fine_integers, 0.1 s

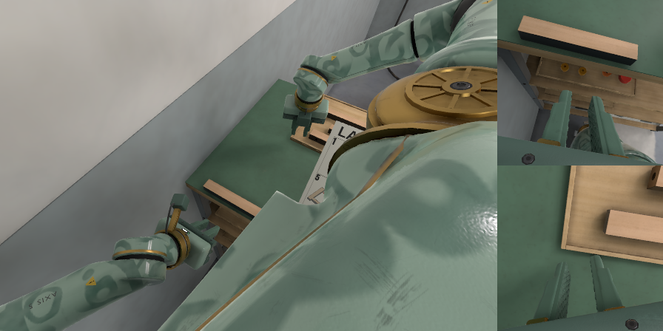R 283 -556 63, 5 -11 -99, -90 -44 0, 23. L 287 -166 60, 7 -66 -75, -99 -11 1, 20. Base. Head -52 54. Camera 84 -57 604, 36 -45 -81, -78 -62 0
28305,-55576,6319,26090,-16179,1591,2350,28652,-16640,6015,19170,-17062,7155,2011,0,0,0,-8992,9503

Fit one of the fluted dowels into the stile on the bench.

25538,-57249,6428,23306,-18699,2618,2350,28698,-16689,5995,19177,-17062,7156,2011,13,5,2,-8987,9500
